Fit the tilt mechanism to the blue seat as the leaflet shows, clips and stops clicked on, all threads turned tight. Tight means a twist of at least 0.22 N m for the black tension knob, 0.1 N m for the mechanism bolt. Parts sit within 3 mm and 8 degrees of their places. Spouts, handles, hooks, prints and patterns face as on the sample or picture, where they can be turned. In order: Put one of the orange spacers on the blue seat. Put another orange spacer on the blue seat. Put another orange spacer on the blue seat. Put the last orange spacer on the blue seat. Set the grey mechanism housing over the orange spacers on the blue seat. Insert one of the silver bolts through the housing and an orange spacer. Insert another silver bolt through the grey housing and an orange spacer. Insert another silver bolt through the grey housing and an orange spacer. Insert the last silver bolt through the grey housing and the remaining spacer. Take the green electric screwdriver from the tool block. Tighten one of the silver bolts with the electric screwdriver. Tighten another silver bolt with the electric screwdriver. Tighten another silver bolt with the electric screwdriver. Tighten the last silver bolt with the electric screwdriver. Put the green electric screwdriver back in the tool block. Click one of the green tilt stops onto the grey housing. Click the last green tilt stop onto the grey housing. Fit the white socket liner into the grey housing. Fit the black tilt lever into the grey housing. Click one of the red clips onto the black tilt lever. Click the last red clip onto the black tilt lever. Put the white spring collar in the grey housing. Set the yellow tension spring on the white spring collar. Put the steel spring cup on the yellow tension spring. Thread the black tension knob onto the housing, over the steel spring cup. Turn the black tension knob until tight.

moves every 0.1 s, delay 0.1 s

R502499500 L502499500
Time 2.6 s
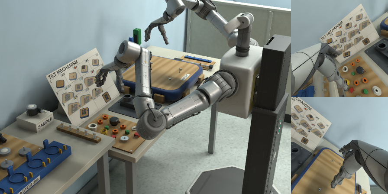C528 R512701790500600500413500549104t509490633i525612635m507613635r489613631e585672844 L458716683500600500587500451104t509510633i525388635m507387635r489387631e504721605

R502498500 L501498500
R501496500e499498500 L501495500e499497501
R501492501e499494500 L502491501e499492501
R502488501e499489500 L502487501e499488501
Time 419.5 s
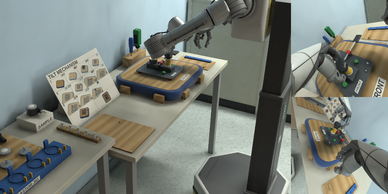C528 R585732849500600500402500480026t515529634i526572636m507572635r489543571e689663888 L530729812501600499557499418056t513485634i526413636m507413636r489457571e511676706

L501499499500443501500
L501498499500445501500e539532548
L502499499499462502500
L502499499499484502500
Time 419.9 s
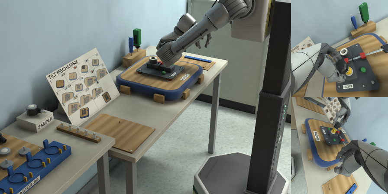C528 R585732849500600499402500480026t515529634i526572636m507572635r489543571e689664888 L530729812502600501599499484056t513485634i526413636m507413636r489457571e526693722

hold
hold
Lt500499500i500501500m500501500
Lt501496500i500505500m500505500
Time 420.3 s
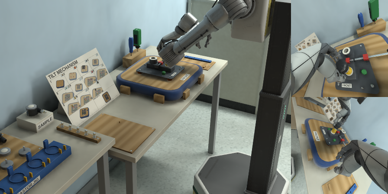C528 R584732849500600500402500480026t515529634i526572636m507572635r489543571e689664888 L530729812500600500600500491056t513485634i526413636m507413636r489457571e530695726

Lt501495500m500505500
Li500505500m500505500
Lt501496500i500506500m500505500
Lt501496500i500506500m500505500
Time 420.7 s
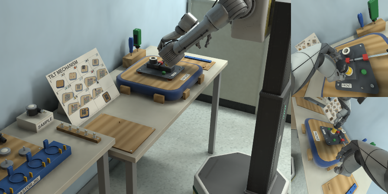C528 R585732850500600499402500480026t515529634i526572636m507572635r489543571e689664888 L530729812500600500600500490046t513481634i526419636m507419636r489457571e530695726

Lt500501500i500502500m500506500
Lt500494499i499504499m500503499
Lt502473493i498514496m500512495r500500498
Lt505455483i498523493m499521491r500500497
L501498498500501500500t506448477i497527491m499524489r500500497
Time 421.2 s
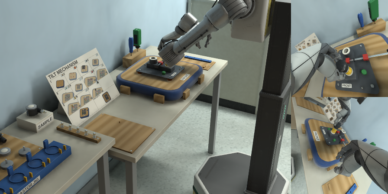C528 R585732849500600499402500480026t515529634i526572636m507572635r489543571e689664888 L530729812500600500600500490040t514478634i525422635m507423635r489457570e530695726

L500498499500519500500t506449478r500500497
L500498499500541500500t506449477i496529491m499526489r500500497e468475468
L500498499500553500500t506449477r500500497
L500499499500556499500t506449476r500499497e463460459
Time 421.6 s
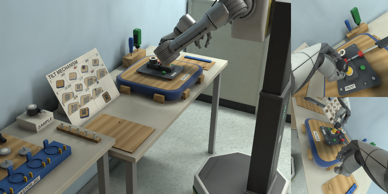C528 R585732849500600499402500480026t515529634i526572636m507572635r489543571e689664888 L530729812500600499589500454038t514477634i525422635m507423635r489457566e523690719

L500499498501557499500t506449476r500499497
L501499498501557499500t506449476r500499497e469451471
L501499498500557499500t506449476
L501499498500556499500t506449477r500499498
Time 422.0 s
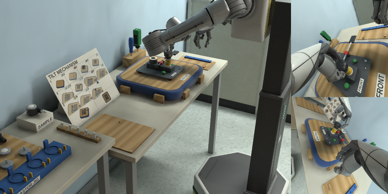C528 R585732849500600500402500480026t515529634i526572636m507572635r489543571e689663888 L530729812499600499525499403038t514477634i525422636m506423635r489455562e509672705

L501499498501548499500t506449477i498529490e477432517
L501499498501537499500t506449477r500498499
L501499498500531499500t506449476
L500499498499529500500t506449476e497446540
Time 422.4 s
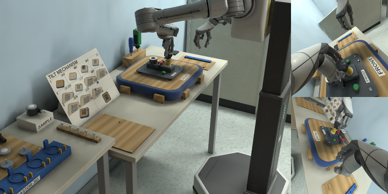C528 R585732850500600500402500480026t515529634i526572636m507572635r489543571e689663888 L530729812500600500461500408038t514477634i527423635m507423635r489454560e500646710

L500499498499529500500t506449476
L500499497500530500500t506449476
L500498497500531500500t506449477
L500498497499535500500t506449477
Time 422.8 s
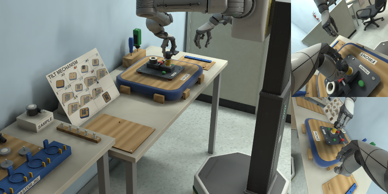C528 R585732850500600499402500480026t515529634i526572636m507572635r489543571e689664888 L530729812499600501426500433038t514477634i527422635m507423635r489453560e499632722

L501499497499544500500t506449477i495529490e511525530
L501499497499553500500t506450477
L500498497499556500500t506449477e520514551
L500498497499556500500t506449477
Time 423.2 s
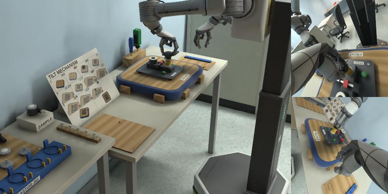C528 R585732850500600500402500480026t515529634i526572636m507572635r489543571e689664888 L530729812500600500400500494038t514477634i526422635m507423635r489453560e503642733

L500498497500557501500t506449477e524502550
L500498497500557501500t506449477
L500498497500556501500t506449477e522496538
L499498497500556501500t506449476
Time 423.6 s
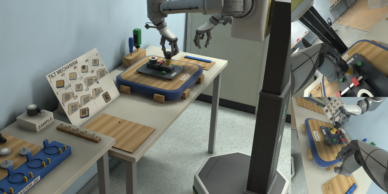C528 R585732850500600499402500480026t515529634i526572636m507572635r489543571e689664888 L530729812501600501429500570038t514477634i526422635m507423635r489453560e512644752

L499498498499556501500t506449476e517492525
L499498498499547501500t506449476
L499498498500526501500t506449477
Lt506449477
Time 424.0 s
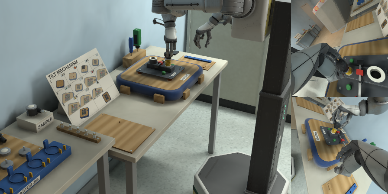C528 R585732849500600499402500480026t515529634i526572636m507572635r489543571e689664888 L530729812500600500495500600038t514477634i526422635m507423635r489453560e518641762

Lt506449476
Lt506449476
Lt503467489i498518495m500516494
Lt500494499i500503499m500503499
Lt500501500i500499500m500499500
hold
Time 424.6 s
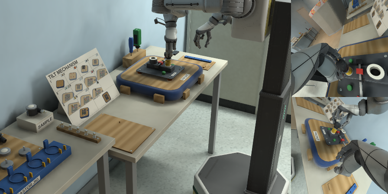C528 R585732849500600499402500480026t515529634i526572636m507572635r489543571e689664888 L530729812500600500496500600040t514478634i526422635m507423635r489453560e518641762

Lt500499500i500499500
Lt500499500i500499500m500499500
Lt500502499i500496500m500497500
Lt499506499i500493500m500492500r500502504
